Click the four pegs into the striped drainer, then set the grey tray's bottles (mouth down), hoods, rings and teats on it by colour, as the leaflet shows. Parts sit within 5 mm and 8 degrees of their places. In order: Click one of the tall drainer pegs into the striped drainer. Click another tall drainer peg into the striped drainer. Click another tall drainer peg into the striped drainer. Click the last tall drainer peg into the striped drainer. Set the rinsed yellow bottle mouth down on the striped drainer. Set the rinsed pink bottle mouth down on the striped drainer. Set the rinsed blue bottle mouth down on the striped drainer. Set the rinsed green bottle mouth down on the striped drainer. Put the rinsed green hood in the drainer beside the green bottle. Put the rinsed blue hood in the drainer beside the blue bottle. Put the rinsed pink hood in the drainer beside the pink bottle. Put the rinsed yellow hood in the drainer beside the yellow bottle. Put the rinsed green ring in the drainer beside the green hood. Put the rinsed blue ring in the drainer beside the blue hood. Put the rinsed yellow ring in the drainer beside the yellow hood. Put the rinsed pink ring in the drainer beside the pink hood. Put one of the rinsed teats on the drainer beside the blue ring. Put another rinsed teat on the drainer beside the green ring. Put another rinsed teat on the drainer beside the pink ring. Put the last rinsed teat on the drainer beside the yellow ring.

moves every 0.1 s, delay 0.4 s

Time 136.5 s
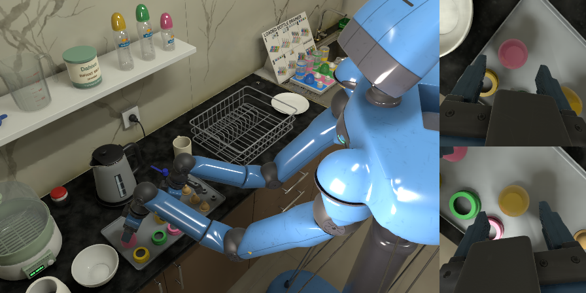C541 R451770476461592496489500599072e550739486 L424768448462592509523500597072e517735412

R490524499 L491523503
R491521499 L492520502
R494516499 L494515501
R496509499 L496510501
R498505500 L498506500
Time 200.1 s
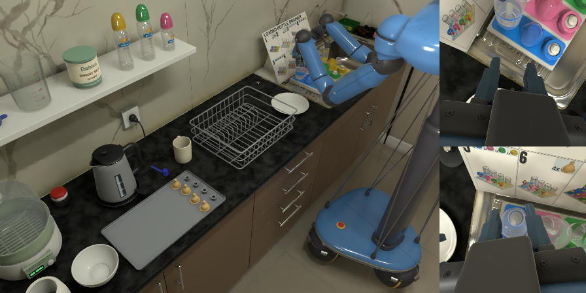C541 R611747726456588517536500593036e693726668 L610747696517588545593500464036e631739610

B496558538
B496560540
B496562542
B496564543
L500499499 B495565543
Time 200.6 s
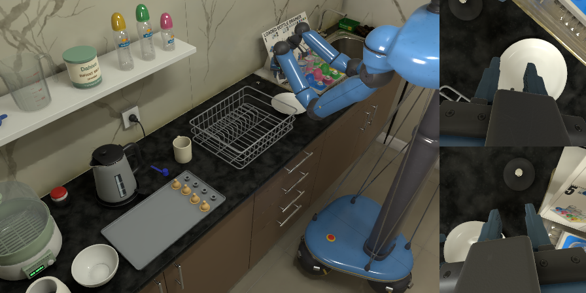C541 R573747696454588511524500597036e662726648 L576747666511588547597500476036e607739583

B495565544
B495565544
B496565543
B496564542
B496562542
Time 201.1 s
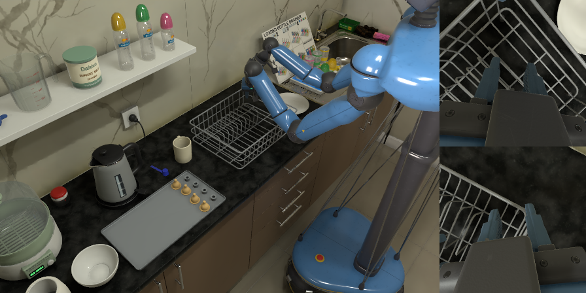C541 R529747650453588504508500600036e625726616 L537747620504588548600500492036e582739543

B496559540
B496556538
B496553536
B497550533
B498546530
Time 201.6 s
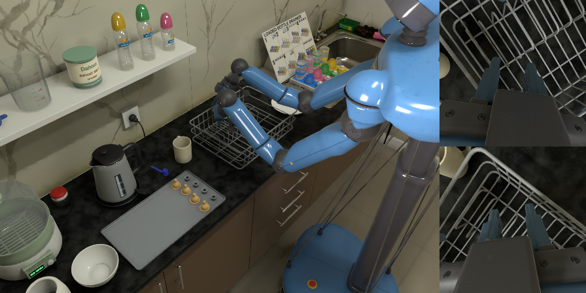C541 R493747595453588496492500600036e593726578 L505747567496588548600500508036e562739499

B498541527
B498535524
B499530521
B499525517
B499520513
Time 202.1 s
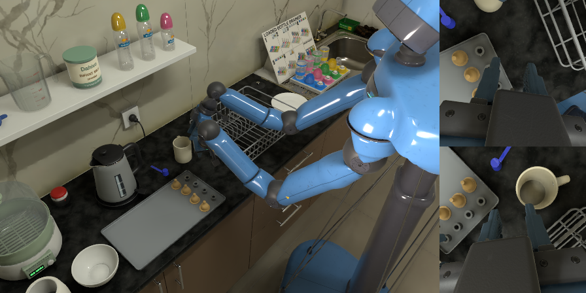C541 R471747547454588490479500598036e572726543 L487747521490588547598500522036e552739461

B499513509
B500507505
hold
hold
hold
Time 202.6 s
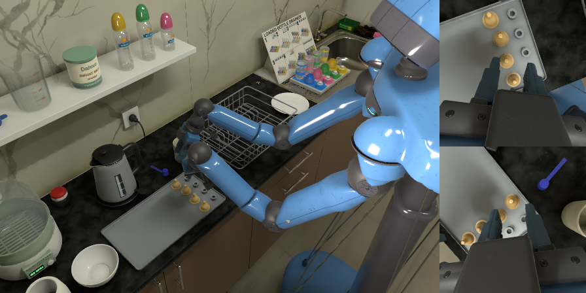C541 R461747519455588487472500596036e562726523 L479747495486588546596500529036e548739440

hold
hold
R501506499 L500506498
R503515502 L501515498
R505525504 L502525498
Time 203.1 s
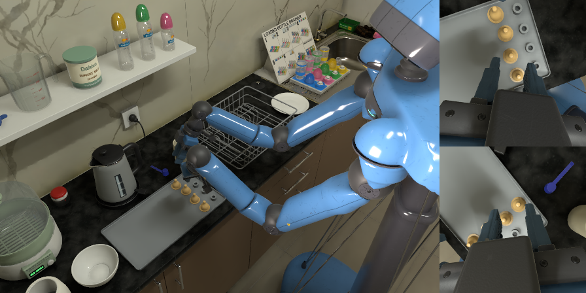C541 R461747517455588486471500596036e561726521 L478747492486588546596500530036e548739437

R505531504 L502532499
R502535503 L501535501
R499533501 L500533503
R497526500 L499526504500501500500
R496517499500501501500 L499517504
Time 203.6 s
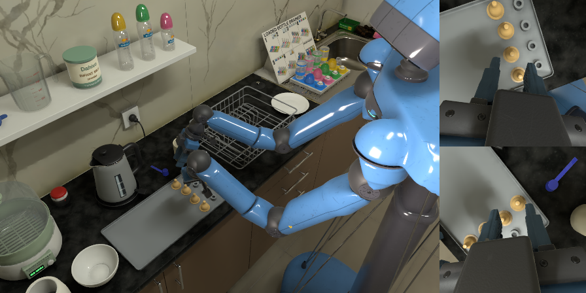C541 R462753517455588486471500596036e563728521 L478753491486588546596500530036e551741436

R497508499 L500508503
hold
hold
hold
R497508500 L499507503
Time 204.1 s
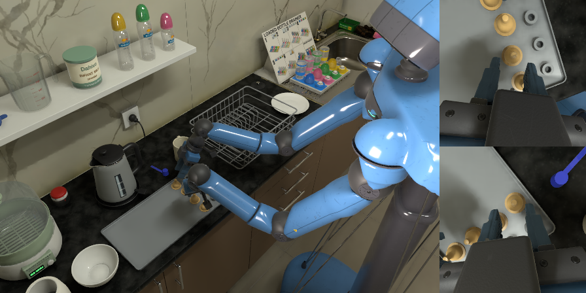C541 R461769518454588486471500596036e566731521 L478769493487588546596500529036e555744434

R494515499 L498515507
R492517499 L498518509
R492515498 L498516509
R495512498 L499511507
R497506498 L499506504
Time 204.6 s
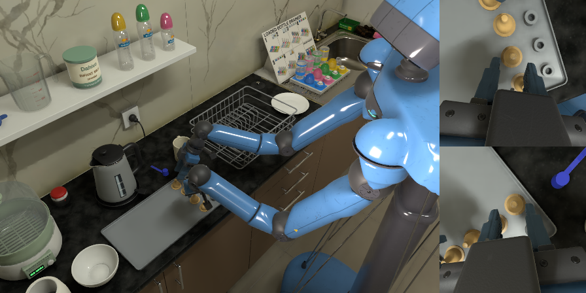C541 R460771518454588486472500596036e566731521 L478771494486588546596500529036e555744435

R498502499 L500503501
hold
hold
R501500500500500500472 L500499500500500500472
hold
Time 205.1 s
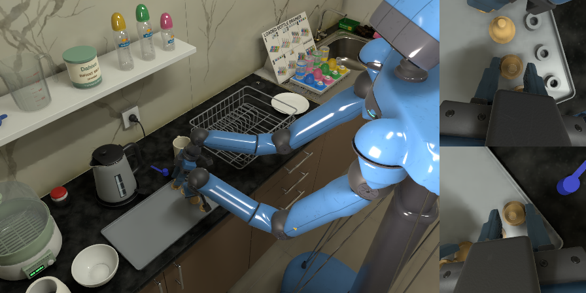C541 R457778517454588486471500596036e564729521 L477778498487588546596500529036e555744436

hold
R500499500
hold
hold
hold
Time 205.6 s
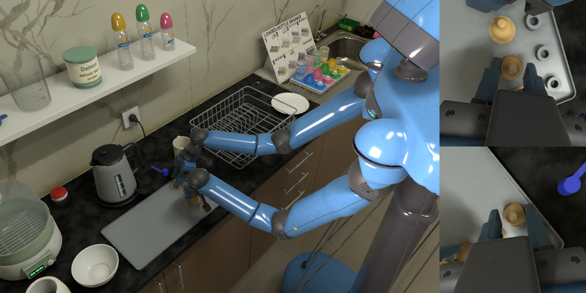C541 R457779517454588486471500596036e563729521 L477779498486588546596500529028e555744436

L500500500500500500497
hold
hold
hold
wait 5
L500500501
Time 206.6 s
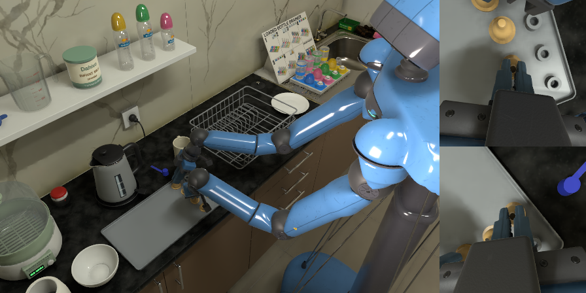C541 R457779517454588486471500596009e563728521 L477779498486588546596500529009e555744436

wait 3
R500491500 L500493500500499500500
R500481502500502500500 L500485501500498500500
R501471510500506500500 L499476505500494500500
R503465519500510500500 L498471511500489500500
R504461528500513500500 L496469519500486500500
R504462535500514500500 L494470524500485500500
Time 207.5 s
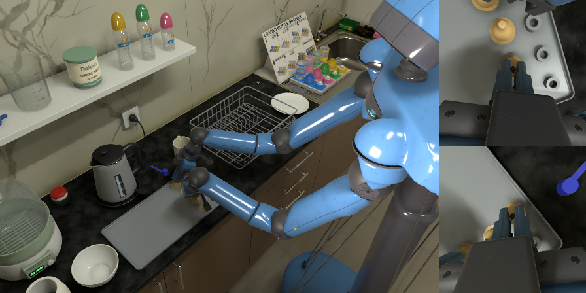C541 R456776517454588486472500596009e563728521 L477777498486588546595500530009e555744436

R504464538500514499500 L493471527500485500500
R504466539500514499500 L494472528500484500500
R505467540500513500500 L494471527500484500500
R506470542500513500500 L494471527500485500500
R506475545500514500500 L494471527500485500500
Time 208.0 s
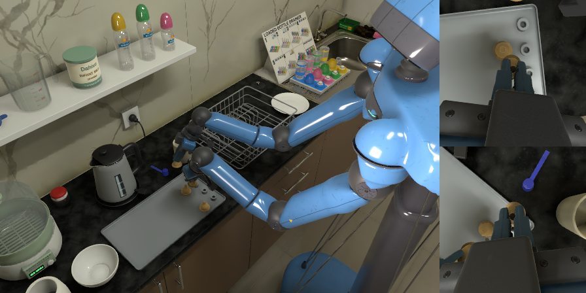C541 R458757530452588497493500600009e563728524 L475761507476588541586500551009e553740442

R506480547500514500500 L494472527500485500500
R506487547501513500500 L494476527500485500500
R506495543501512500500 L495482525500487500500
R505505529500509500500 L497495516500490501500
R503511515500506500500 L498506507500493501500
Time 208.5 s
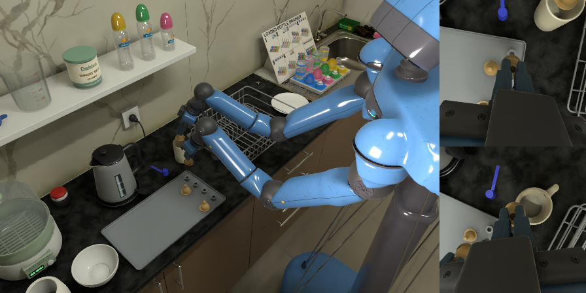C541 R461741554453588509519501598009e560723532 L471746522465588532567500574009e548730455

R501509505500504500500 L500507502
hold
hold
hold
hold
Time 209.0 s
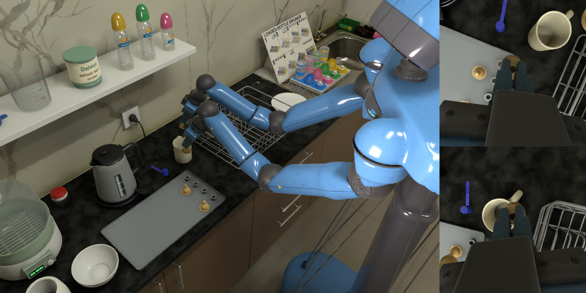C541 R463742571455588517536500593009e560721539 L469742531459588524552500586009e546721465

B500496495
R500500500 B501490486
R501500502 B501483475
B501477465
B501470456
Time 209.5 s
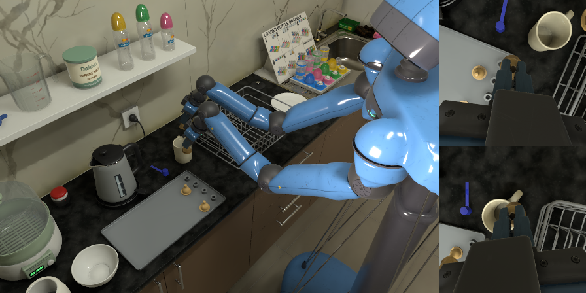C541 R463742570455588517537500593009e560721539 L469742531459588525552500585009e546721465

B502464448
B502459441
B501456435
B501452429
B501449425
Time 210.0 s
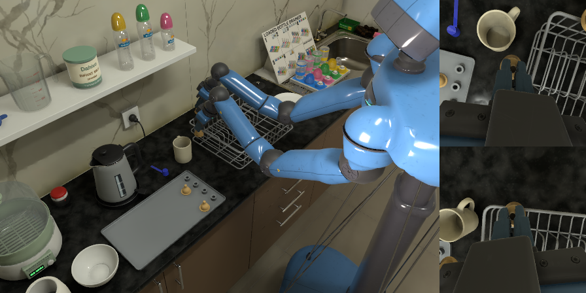C541 R482742603458588523548500588009e572721556 L483742563463588530562500578009e550721484

B500447422
B500447420
B501447421
B501448422
B500450425
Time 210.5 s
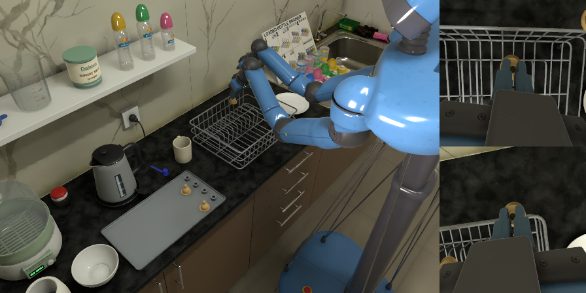C541 R533742662465588533569500572009e606721592 L523742624472588539581500559009e567721528

B501453430
B501456435
B501460441
B501465449
B502471457
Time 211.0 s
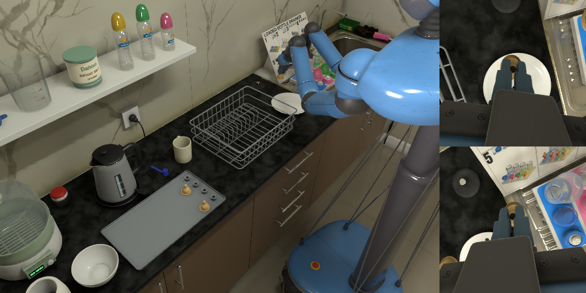C541 R607742710476588541587501549009e657721621 L586742676484588545594500533009e600721572

B502478466
R497499498500500499500 B501484476
B501491486
hold
hold
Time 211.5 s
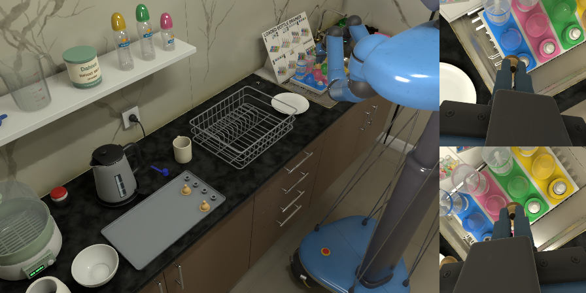C541 R663742728485588545595501530009e697721632 L637742699493588547599501514009e631721596

hold
R500499500
hold
hold
hold
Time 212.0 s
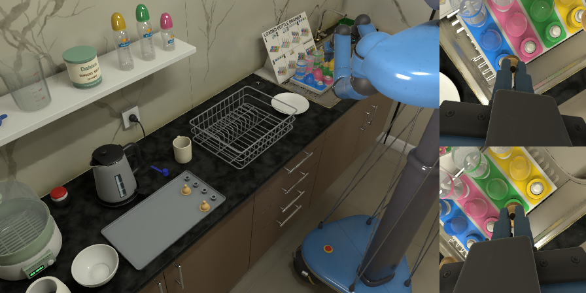C541 R672742730487588546596500527009e706721634 L645742702495588548600500510009e639721600

hold
hold
R498506500 L498506500
R498514501 L498514501
R496525502500499500500 L497524501500499500500
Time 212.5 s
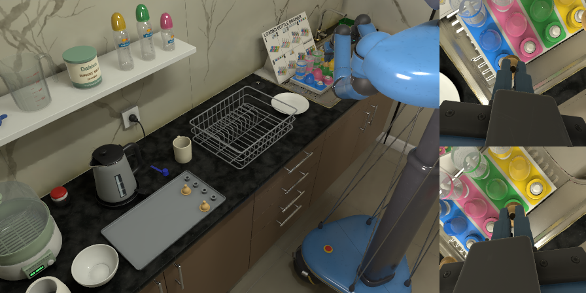C541 R673742730487588546596500527009e706721634 L645742702495588548600500510009e639721600

R495532502 L496531501
R495535502500499500500 L495535501
R495533502 L496534501500499500500
R497526500 L498526500
R499518499 L499518500
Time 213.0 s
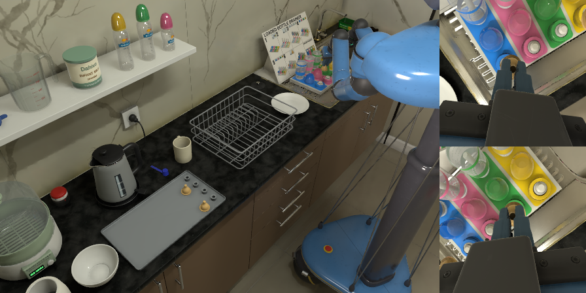C541 R671750731487588545596500528009e705722633 L644750702495588548599500511009e638723599

R500509499 L500509499
hold
hold
hold
R501505500500499500500 L501505500
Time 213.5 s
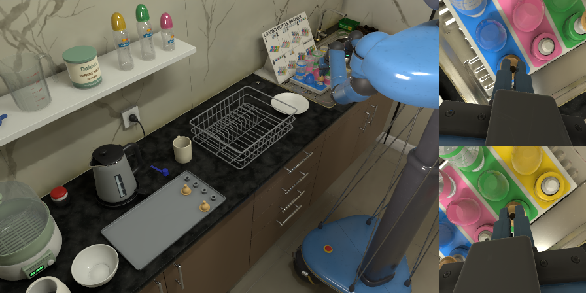C541 R669764731487588545596500528009e706724631 L642765703494588547599500512009e637726596

R502510500 L501510499
R502511500 L501511499
R501509500 L500510499
R500507500 L500507499
R500505500500500500527 L500506499500500500527
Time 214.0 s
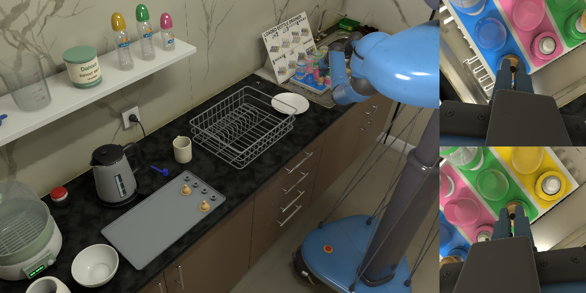C541 R670766731486588545596500529009e706725631 L642766702494588547599500512009e637727596

R500502500
hold
hold
hold
hold
